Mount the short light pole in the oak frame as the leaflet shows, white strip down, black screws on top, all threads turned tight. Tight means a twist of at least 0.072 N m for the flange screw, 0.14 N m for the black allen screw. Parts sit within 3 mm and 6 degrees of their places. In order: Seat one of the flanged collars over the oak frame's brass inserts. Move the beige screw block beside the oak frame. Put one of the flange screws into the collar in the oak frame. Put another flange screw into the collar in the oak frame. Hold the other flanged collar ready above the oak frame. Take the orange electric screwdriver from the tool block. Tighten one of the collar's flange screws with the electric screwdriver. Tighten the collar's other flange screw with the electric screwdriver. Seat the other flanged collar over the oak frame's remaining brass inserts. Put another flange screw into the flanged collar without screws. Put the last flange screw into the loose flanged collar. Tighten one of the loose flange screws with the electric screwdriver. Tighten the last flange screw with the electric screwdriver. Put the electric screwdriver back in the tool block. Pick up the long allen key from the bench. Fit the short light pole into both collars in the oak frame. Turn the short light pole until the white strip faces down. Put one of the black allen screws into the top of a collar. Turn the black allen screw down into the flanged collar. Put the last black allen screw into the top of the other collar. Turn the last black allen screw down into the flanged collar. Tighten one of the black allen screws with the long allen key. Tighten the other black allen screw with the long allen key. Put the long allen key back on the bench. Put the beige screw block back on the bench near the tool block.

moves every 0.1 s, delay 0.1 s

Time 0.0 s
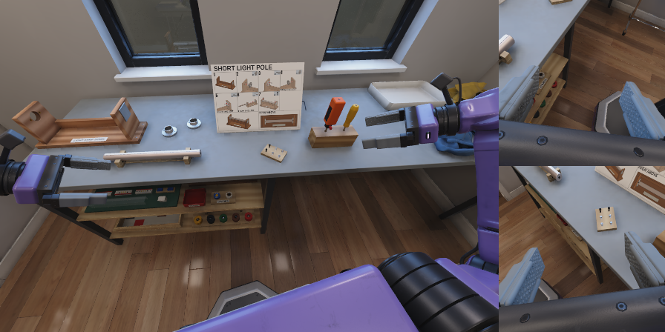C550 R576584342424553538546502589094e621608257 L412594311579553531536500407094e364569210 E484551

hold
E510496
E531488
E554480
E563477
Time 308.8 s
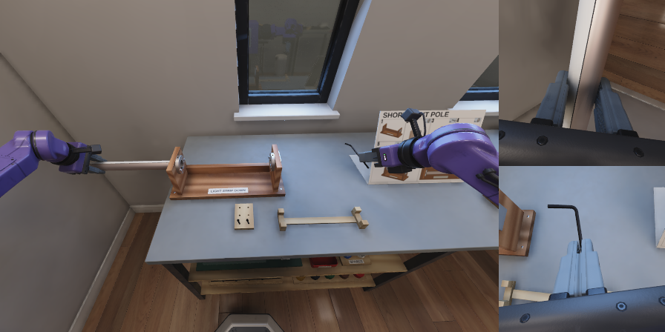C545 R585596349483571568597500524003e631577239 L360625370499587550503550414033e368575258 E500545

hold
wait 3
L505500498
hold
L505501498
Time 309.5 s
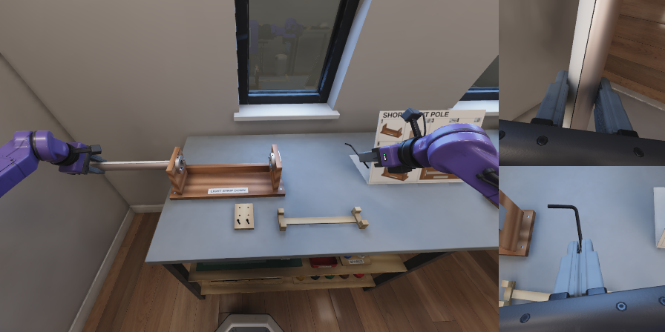C545 R585596349483571568597500524003e631577239 L360626369499586550503550414033e368575258 E500545

L505501499499501499500
L505501499
L505501500
hold
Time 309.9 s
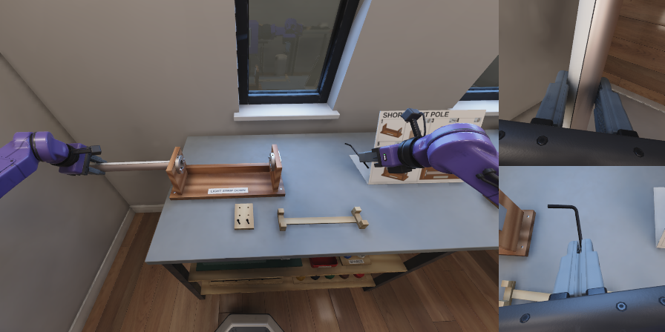C545 R585596349483571568597500524003e631577239 L360626369499587550504550413033e368575258 E500545

L504501501
hold
L504500502
L505500502
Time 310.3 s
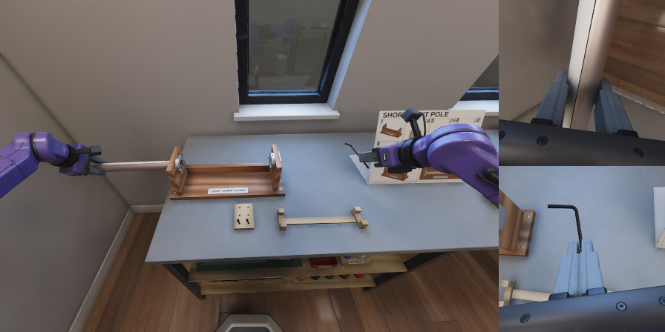C545 R585596349483571568597500524003e631577239 L359627369500587550504550413033e368575258 E500545

L504500503
hold
L504498502
L504498502
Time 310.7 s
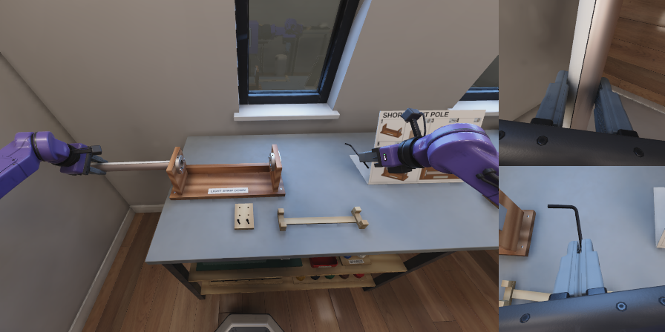C545 R585596349483571568597500524003e631577239 L360627370501587550503549413033e368575259 E500545

L504498503
hold
L504498501
L504497501
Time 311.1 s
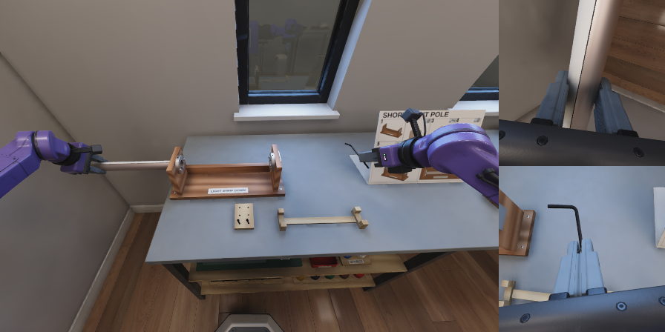C545 R585596349483571568597500524003e631577239 L360627371500587549503549413033e368575260 E500545

hold
L504497501
L504496501
L504496500
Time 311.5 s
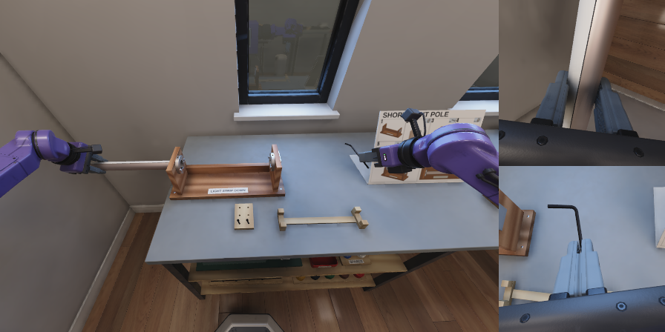C545 R585596349483571568597500524003e631577239 L359626371500587549502549413033e368575260 E500545

hold
L504498499
L504498500
hold
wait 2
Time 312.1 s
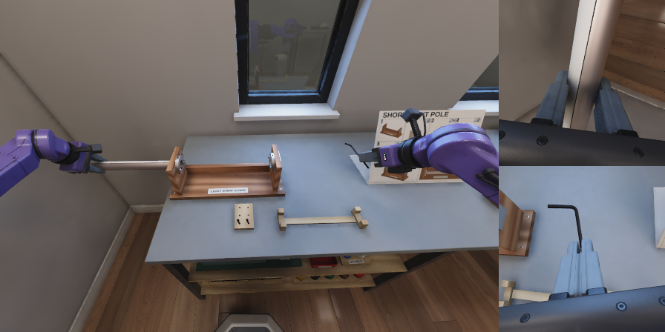C545 R585596349483571568597500524003e631577239 L359625370499587549502549413033e368575260 E500545

L505498499499500498500
hold
L505498498
L505497498
hold
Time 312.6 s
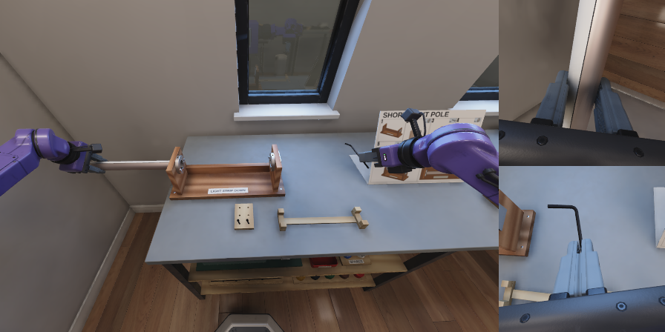C545 R585596349483571568597500524003e631577239 L360625370499587548502548413033e368574260 E500545

L504497498
hold
L505499499
L505499500
hold
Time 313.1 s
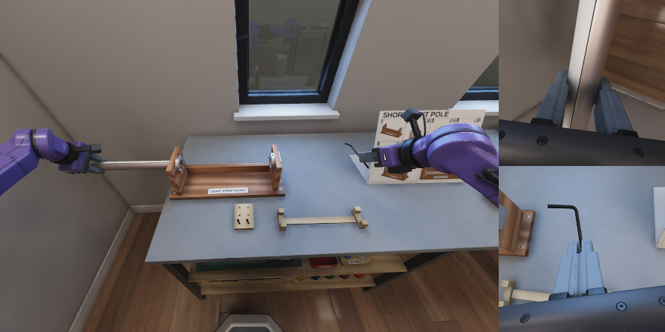C545 R585596349483571568597500524003e631577239 L359625370499587548503548413033e368575259 E500545

L504498500
hold
L505498499
L505498497
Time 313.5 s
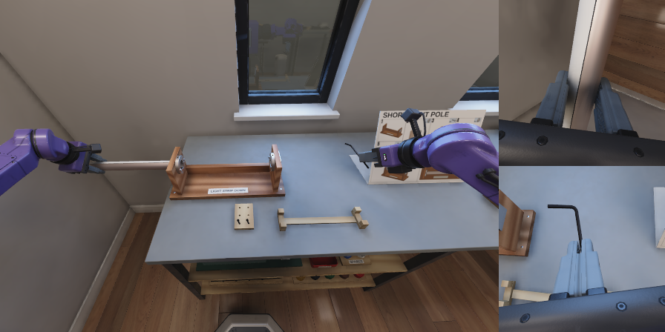C545 R585596349483571568597500524003e631577239 L360625370499587548502548413033e368574259 E500545

L504499497
hold
L505500499
L505500498
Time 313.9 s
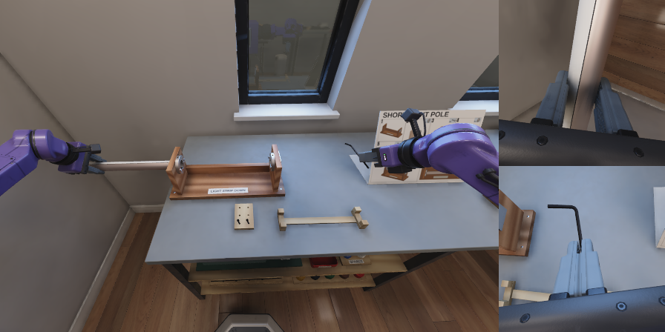C545 R585596349483571568597500524003e631577239 L360625369499587549503549413033e368575259 E500545

hold
L504500499
L505501499
hold
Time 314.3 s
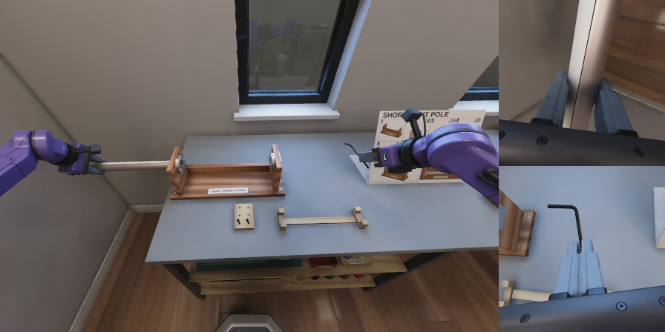C545 R585596349483571568597500524003e631577239 L360626369499587549504549413033e368575258 E500545

L505501500
L504501500
L504502500
hold
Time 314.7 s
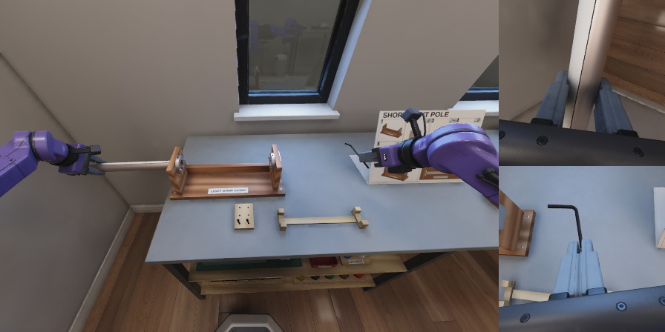C545 R585596349483571568597500524003e631577239 L360626369500587549504549413033e368575258 E500545

L505501500
L504502500
L504502501
L504502502
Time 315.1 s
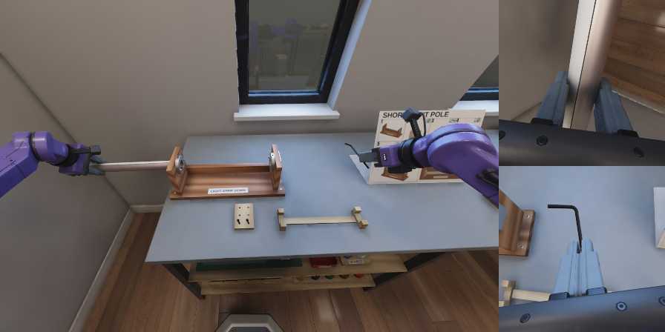C545 R585596349483571568597500524003e631577239 L360627369501587549504549413033e368575258 E500545

hold
L504501502
hold
L504500502
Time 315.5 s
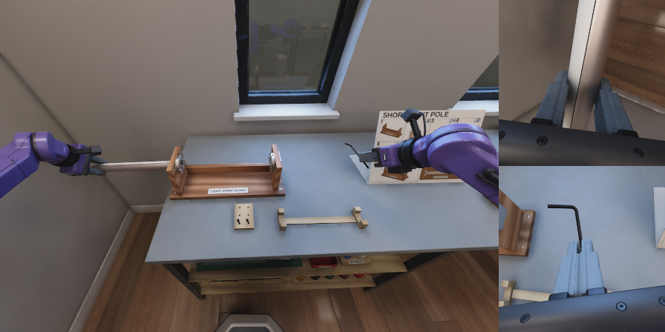C545 R585596349483571568597500524003e631577239 L360627369501587549504549413033e368575259 E500545

L504499502
hold
L504499502
hold
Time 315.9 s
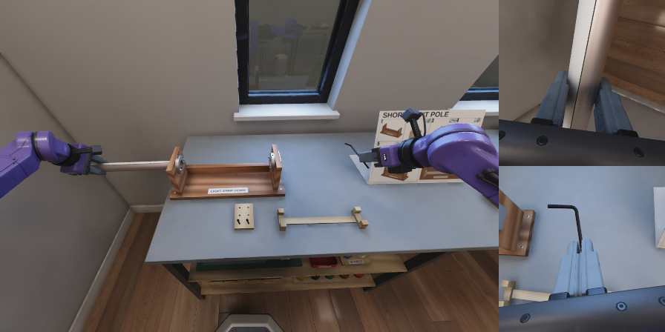C545 R585596349483571568597500524003e631577239 L360627370501587549503549413033e368575260 E500545

L504498501
L504498501
L504498502
hold
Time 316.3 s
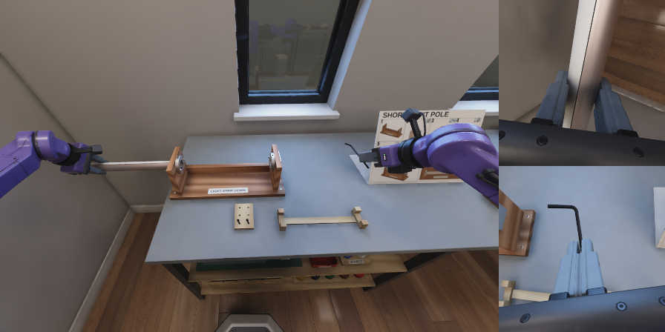C545 R585596349483571568597500524003e631577239 L360627370500587549503549413033e368575260 E500545

L504498501
L504497501
L504496501
hold
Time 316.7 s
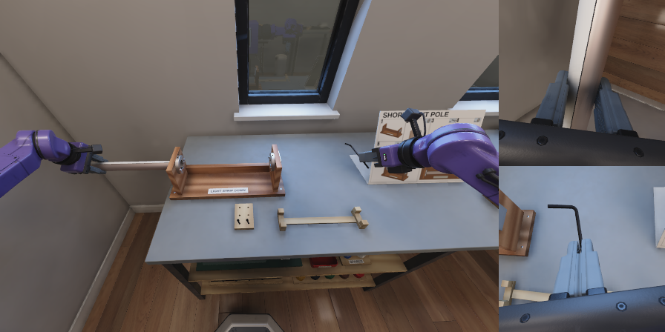C545 R585596349483571568597500524003e631577239 L359627371500587548502548413033e368575260 E500545

L504497501
L504497500
L504496500
hold
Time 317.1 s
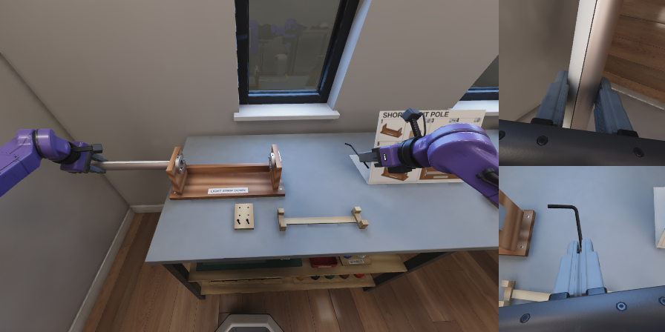C545 R585596349483571568597500524003e631577239 L359626371499588548501548412033e369574261 E500545

L504497499
L505497499
L505496499
L504496499
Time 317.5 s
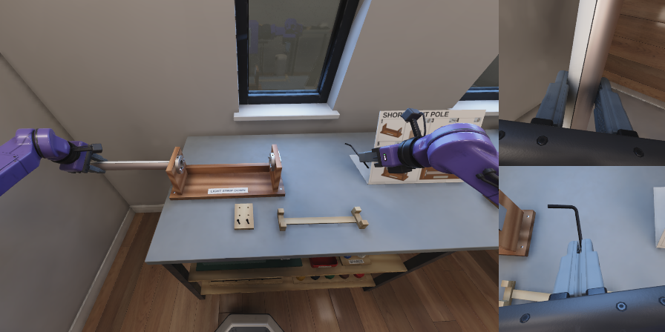C545 R585596349483571568597500524003e631577239 L359625370499588548502548412033e368574260 E500545

L504498499
L505499500
hold
L505499500
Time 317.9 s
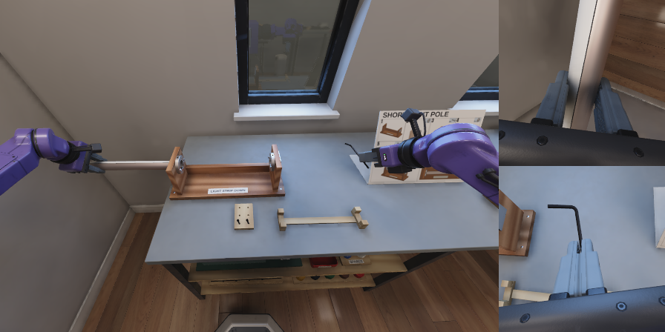C545 R584596349483571568597500524003e631577239 L359625370499588548502548412033e368574260 E500545

L505499500499500498500
L505498500
L505497500
L505496499
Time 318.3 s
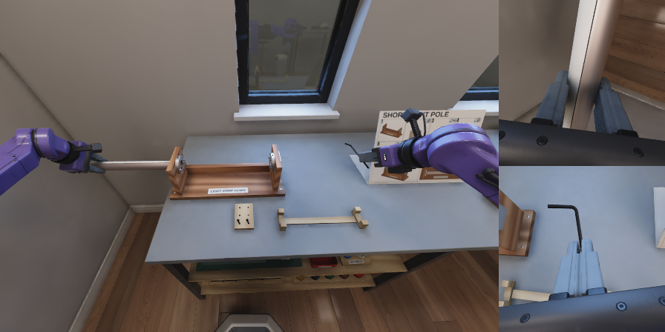C545 R585596349483571568597500524003e631577239 L360625370500588548502548412033e369574260 E500545

L505496498
hold
L505497498
L505498500
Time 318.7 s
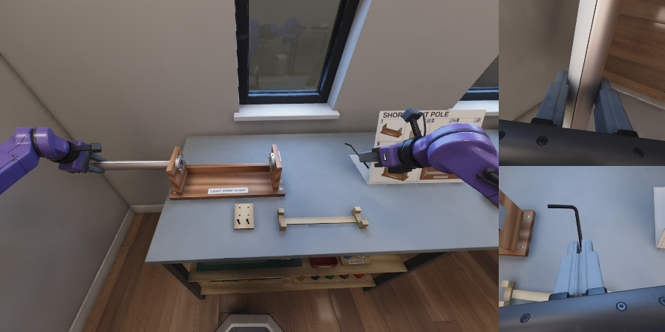C545 R585596349483571568597500524003e631577239 L360625370499588547502547412033e368574260 E500545

L505499500
hold
L505499500500500499500
L505498500
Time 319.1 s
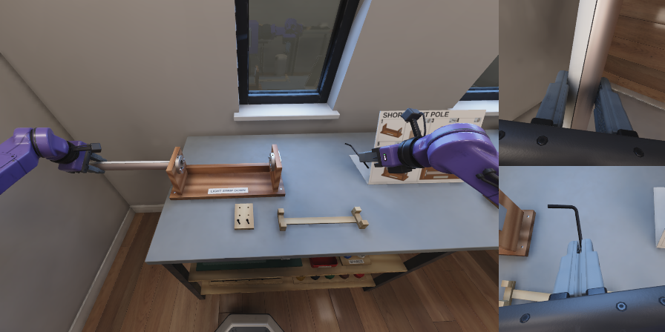C545 R585596349483571568597500524003e631577239 L360625370500588547502547412033e368574260 E500545

L505498499
hold
L505499498
L504499498
hold
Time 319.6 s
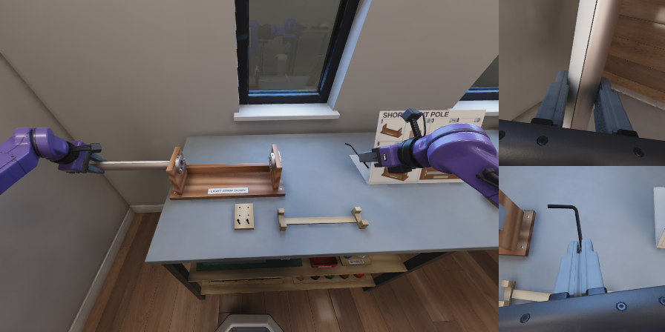C545 R585596349483571568597500524003e631577239 L360625369499588547503547412033e368574260 E500545

L505499498
hold
L504500498
L504501498
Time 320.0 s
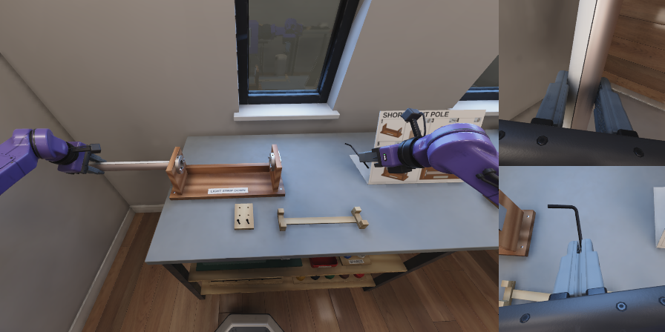C545 R585596349483571568597500524003e631577239 L360625369499588548503548412033e368574259 E500545

hold
L505500499
L505501499
hold
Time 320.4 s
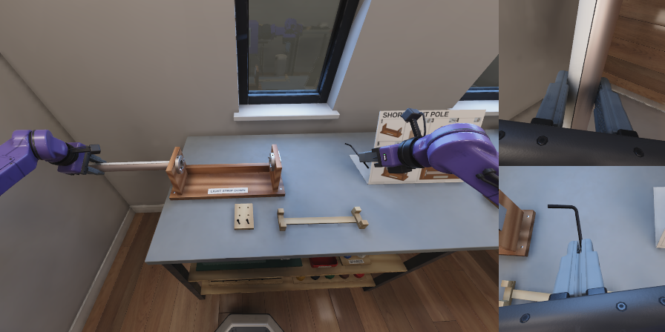C545 R585596349483571568597500524003e631577239 L360625368500588548504548412033e368575258 E500545

L504501499
L504501500
L505502500
hold
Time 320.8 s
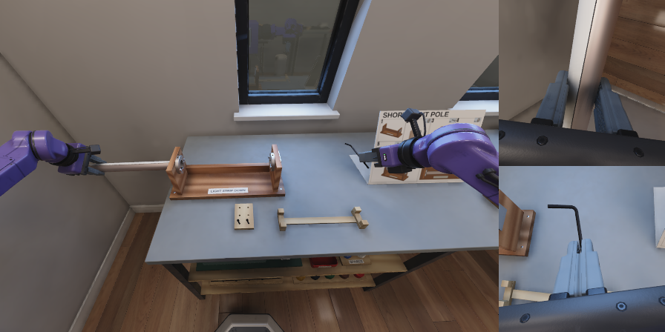C545 R585596349483571568597500524003e631577239 L360626368500588548504548412033e368575258 E500545

L504501501
L504501501
hold
L504500500499501501500
